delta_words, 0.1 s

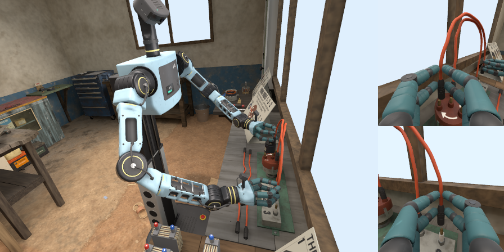R 244 541 514, 100 0 5, 5 0 -100, 3, tips 18 -9 132, 19 10 132, -19 13 131, -19 -13 131. L 346 492 800, 49 0 -87, -87 0 -49, 3, tips 18 9 132, 19 -10 132, -19 -13 131, -19 13 131. Base. Camera 708, -5 44 89, 99 11 0

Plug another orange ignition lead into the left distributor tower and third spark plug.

R right 5 up 1 near 1 tipaway 0 close 3t500516492i500478488m500479490r500520491 L right 9 up 1 near 8 ccw 1 close 3t500484492i500522489m500521490r500480490 B500500499
